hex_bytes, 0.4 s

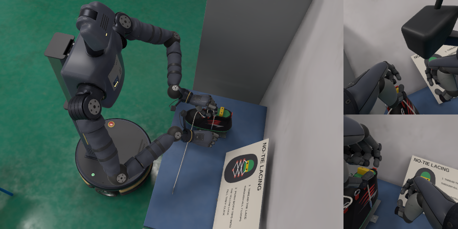R 252 1506 715, 49 83 28, 87 -42 -27, 7, tips 17 32 106, 18 63 108, 7 44 74, -10 40 66, -21 39 59. L 254 1439 800, 65 65 -40, -66 74 13, 4, tips 17 -33 107, 18 -62 108, 6 -43 74, -10 -40 66, -21 -39 59. Base. Camera 1637, 3 87 49, 100 -4 0

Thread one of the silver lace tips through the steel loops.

84378D8F8841B5C98EEE18008008008008008008008008008008008008008008007A481172D6A77E480FF4C800800800800800800800800800800800800800800800800800800
